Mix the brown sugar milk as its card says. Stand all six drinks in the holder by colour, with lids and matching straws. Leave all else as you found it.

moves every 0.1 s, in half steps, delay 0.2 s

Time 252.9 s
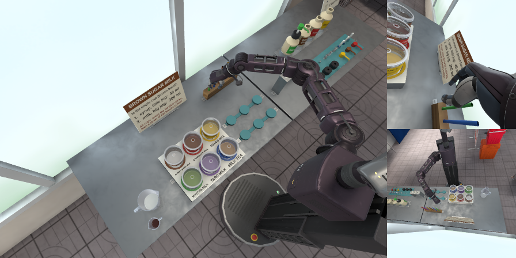C568 R531740405500600500400500501015t513520604i513558605m505536563r492533555l482532550e618690389

R486486557500540502500
R486488557502540502500e464486492
R489490544502530500500
R494494521502516500500
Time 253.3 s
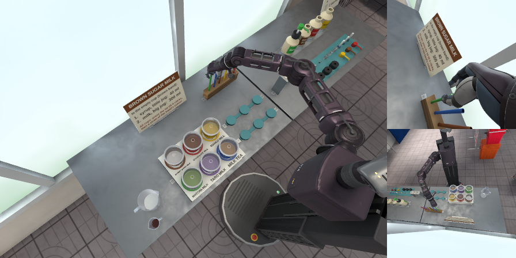C568 R528738417500600499404500529015t513520604i513558605m505536563r492533555l482532550e613688388

hold
hold
hold
hold
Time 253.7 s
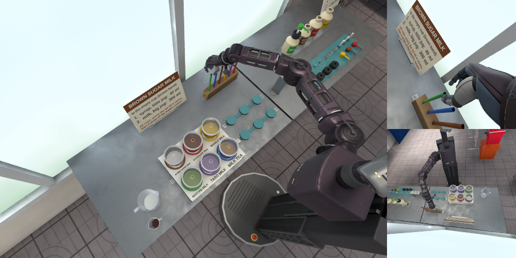C568 R526737423500600500409500542015t513520604i513558605m505536563r492533555l482532550e608686387

R504518499
R507536503
R507546503
R504542499
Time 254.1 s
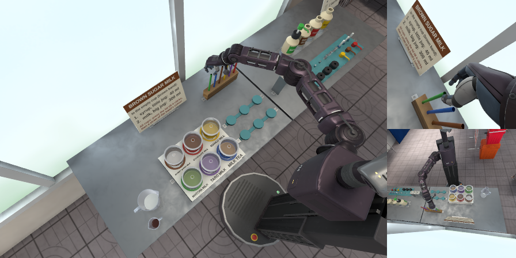C568 R527738423500600500409500542015t513520604i513558605m505536563r492533555l482532550e609687387

R502526498
R502508498500500500500
hold
R501498496
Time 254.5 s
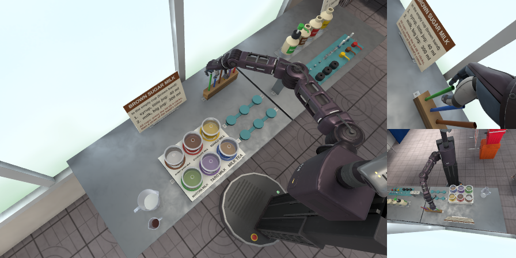C568 R528747424500600500409500542015t513520604i513558605m505536563r492533555l482532550e608691386

hold
hold
hold
hold
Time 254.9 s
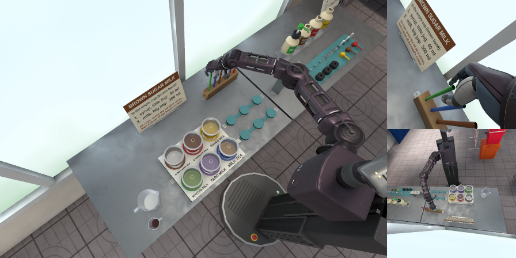C568 R528747424500600500409500542015t513520604i513558605m505536563r492533555l482532550e608692386

hold
R502496498
hold
hold
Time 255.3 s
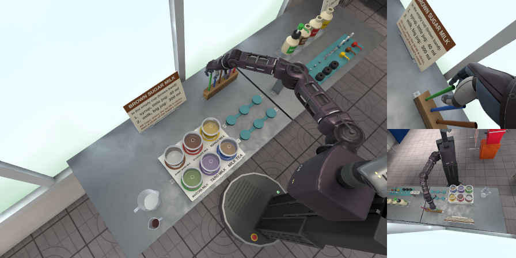C568 R528747424500600500409500542015t513520604i513558605m505536563r492533555l482532550e608692386

hold
Rt500505500i500495500
hold
Rt500505500i500495500
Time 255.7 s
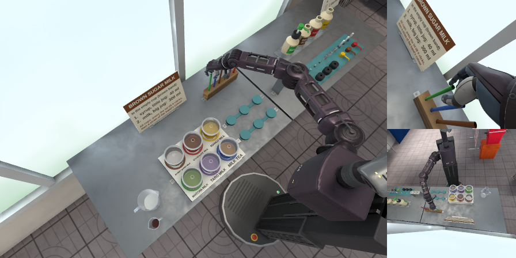C568 R528746424500600500409500542015t513520604i513558605m505536563r492533555l482532550e608691386

Rt500504500i501495500
Rt500504500i501495500
Rt500504500i501495500
Rt500504500i500495500
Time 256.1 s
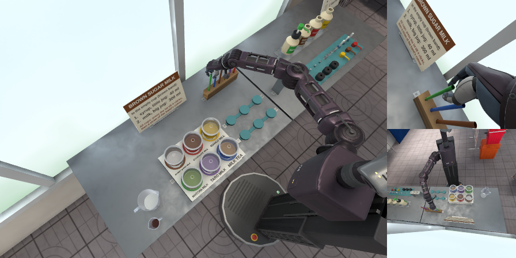C568 R528746424500600500409500542007t513526604i513553606m505536563r492533555l482532550e608691386

Rt500504500i500495500
Rt500502499i500497499
Rt500506498i501494497m500500498r500501498l500501499
Rm500500497r500500497l501500498
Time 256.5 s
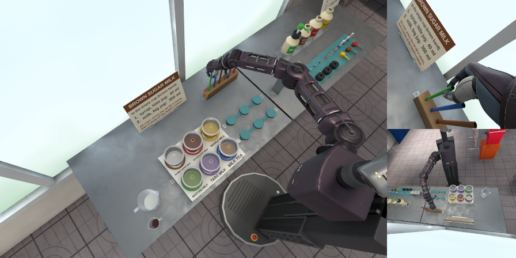C568 R528746424500600500409500542001t513529605i513548606m505536563r492533555l482532550e608691386

Rt501508498i501493498
Rm500500497r500500498l500500498
Rm500500497r500500498l500500498
Rr500500498
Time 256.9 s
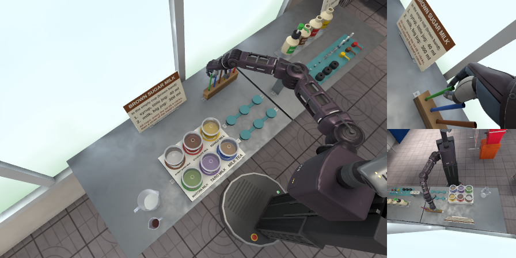C568 R528746424500600500409500542000t512530604i514547605m505537560r492534553l483533548e608691386

R501492496
R501462496m500500498r500501499l500501499
R502428498
R500406498
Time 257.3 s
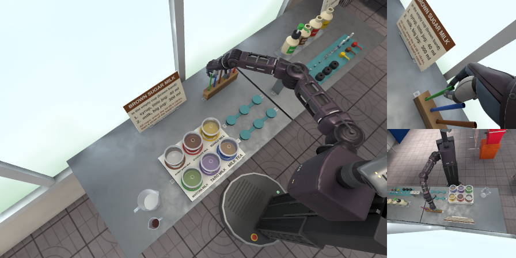C568 R528746424500600500409500542000t512530604i514547605m505537558r492533551l482533546e608691386

R499402496
R498402490500498500500r499501499
R496408478500496500500e502452502
R486430446500490500500e506458501
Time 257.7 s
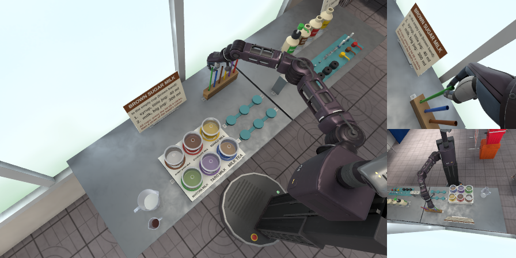C568 R528730424500600500409500542000t513530604i514547605m505537556r492534550l482534546e610684387

R476456411500484500500
R471472391500480500500
R468476388500478500500
R468476388500478500500
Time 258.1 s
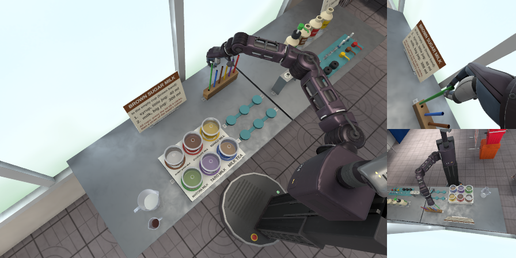C568 R525716415500600500407500536000t513530604i514547605m505537556r491535550l482534545e611676388

R468478388498478498500
R470476387498478500500e472480489
R469476390500478500500
R471476389500478500500
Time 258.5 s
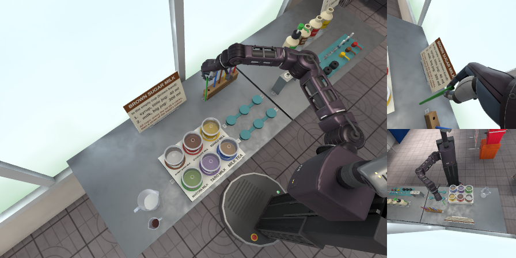C568 R519711393500600500402500521000t513530604i514547605m505537556r491535550l482534545e608674386

R471478389500478500500
R471478389498478500500
R468476388498478500500
R469478390500480500500e449480466
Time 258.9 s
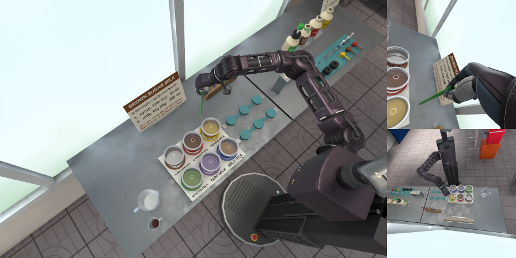C568 R513707371500600501400500506000t513530604i514547605m505537556r491535550l482534545e601671383

R468478388500480500500e449478462
R470476387500478500500e448480458
R473478389498478500500e445486455
R477484390500480500500e451488454
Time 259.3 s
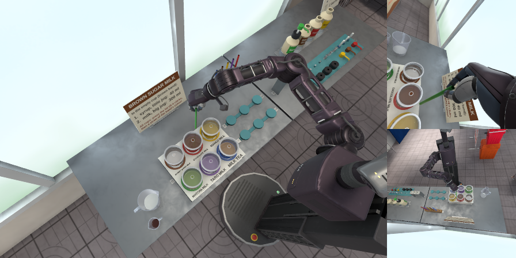C568 R506703349500600500400500492000t513530604i514547605m505537556r491535550l482534545e591667376

R483488391500480500500
R494498394500480502500
R505508398498480502500
R513516402498480500500
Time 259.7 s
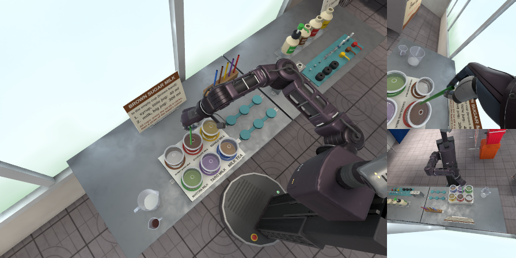C568 R501699327501600500403501477000t513530604i514547605m505537556r491535550l482534545e581664367

R518520407500482500500
R521522409500482500500
R522522415500484500500e479500471
R515514445500490500500
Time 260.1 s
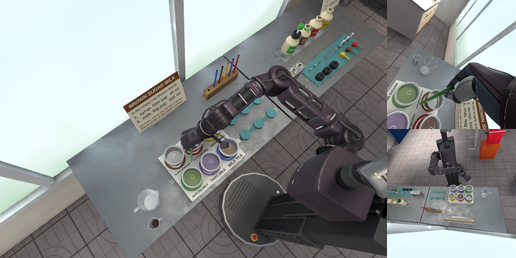C568 R503702308500600500407500464000t513530604i514547605m505537556r491535550l482534545e575665360

R506506477500496500500
hold
hold
R502498500
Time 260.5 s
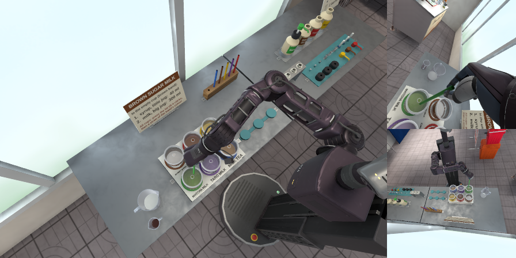C568 R506705296500600500410500457000t513530604i514547605m505537556r491535550l482534545e572666356

R499502492
R491508481
R488514478
R493518485
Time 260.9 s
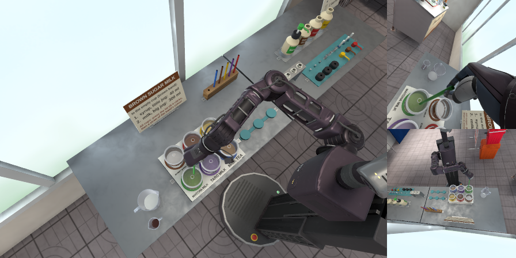C568 R506705296500600500410500457000t513530604i514547605m505537556r491535550l482534545e572666356

R499520494
R502520500
R502516500
hold
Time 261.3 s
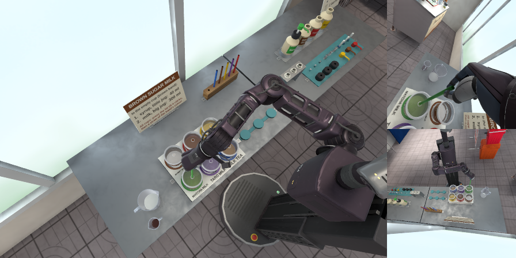C568 R504709293500600500410500457000t513530604i514547605m505537556r491535550l482534545e570668354

hold
hold
R504522499
R504548501
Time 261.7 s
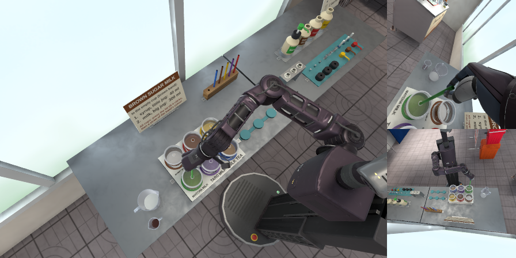C568 R504711293500600500410500457000t513530604i514547605m505537556r491535550l482534545e570669354

R504570501498500502500
R504580499
R504586499e501546506
R504586499
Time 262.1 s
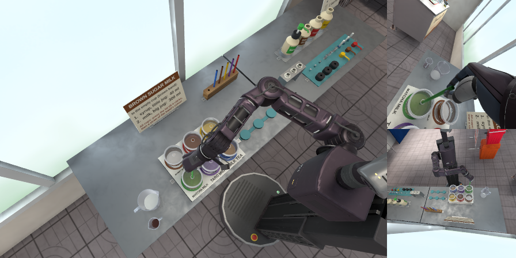C568 R504719294499600500410499457000t513530604i514547605m505537556r491535550l482534545e570674355

R504582499500500502500
R504574497
R502558498
R502544498
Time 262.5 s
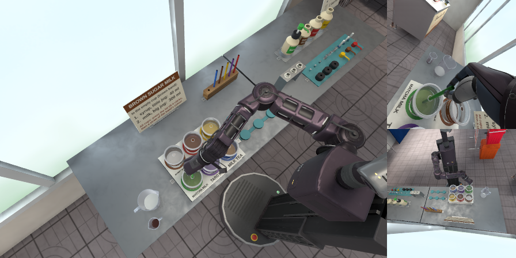C568 R505736294499600499410498457000t513530604i514547605m505537556r491535550l482534545e570684356

R502524498
hold
hold
hold
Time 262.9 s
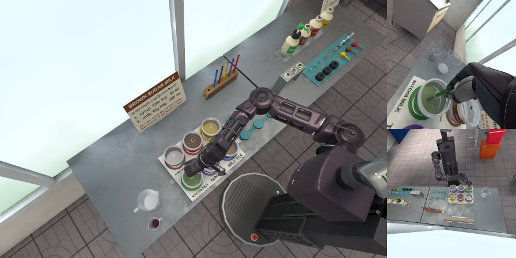C568 R505746294498600499410498457000t513530604i514547605m505537556r491535550l482534545e570690355

Rt501503499i500497499
Rt500499500i500499500
Rt500498500i500502500
Rt500496500i500504500
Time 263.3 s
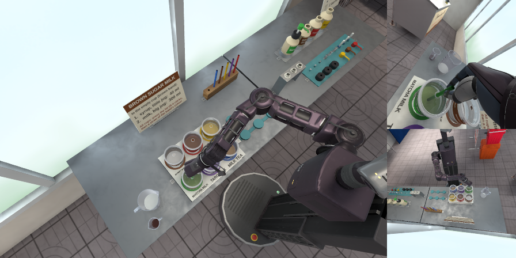C568 R505746294498600499410498457000t513530604i513547606m505537556r491535550l482534545e570690355

Rt500490500i499512500m500500502r500500501l500500501
Ri499512500m500500504
Rt500494500i499508500m500500504r500500502l500500502
Rt500499500m500500504l500500502
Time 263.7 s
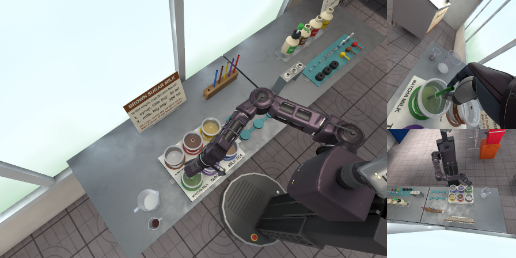C568 R505746294498600499410498457006t512525604i513551606m505537556r491535550l482534546e570690355

Rm500500502r500500502
Ri500499500m500500502
Rr500500502l500500501
hold
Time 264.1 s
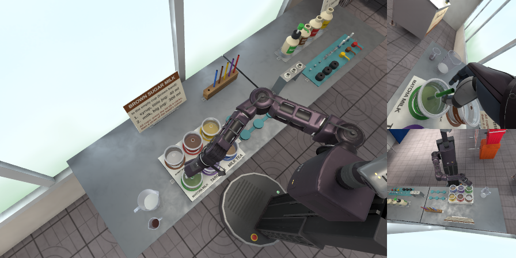C568 R505746294498600499410498457015t512520605i513559606m505536561r491535552l481534548e570690355

R502482500
R502450500r500500501l501500501e501462508
R505434517500504500500
R514442546500512500500r500499501
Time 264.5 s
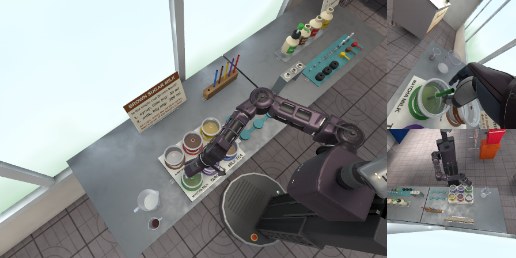C568 R505745294498600499410498457015t512520605i513559606m505536562r491535554l481534549e570690355

R522464579500522500500l500499501
R528486601498526500500
R529500609500528500500
R531504608500530498500e561494560
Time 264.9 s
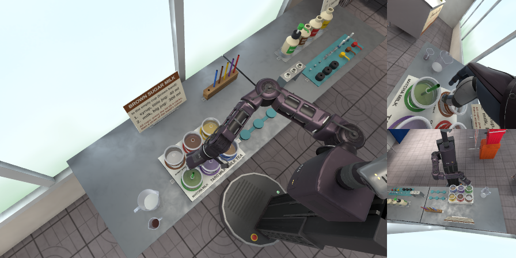C568 R507734302498600499407498464015t512520605i513559606m505536562r491534555l482533550e574682362

R531502606500530498500
R529502607500530498500
R529502607502528500500
R529502607502528500500
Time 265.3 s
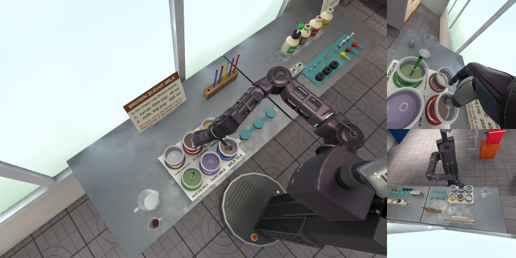C568 R513734325498600499401498484015t512520605i513559606m505536562r491534555l482533550e587682375

R529502609502530500500e561494534
R529504607500530498500
R529502607500530498500
R529504607500528498500
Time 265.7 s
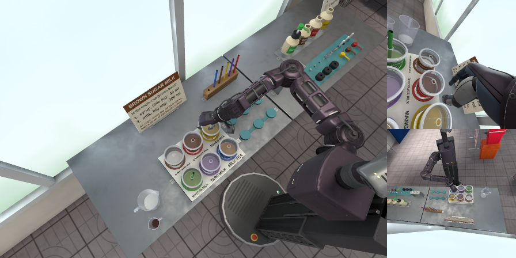C568 R519735347498600499400498504015t512520605i513559606m505536562r491534555l482533550e600682383

R529502607502528500500
R529502607502530500500
R529500609502530500500e543494513
R529502609500530500500
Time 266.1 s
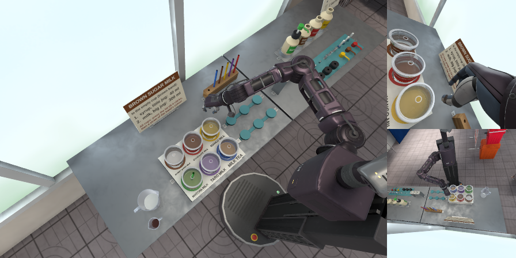C568 R525736369499600499403499524015t512520605i513559606m505536562r491534555l482533550e611682388

R529502607500530500500
R531502606502530498500
R529502607502528498500
R529502607502528500500e513496504
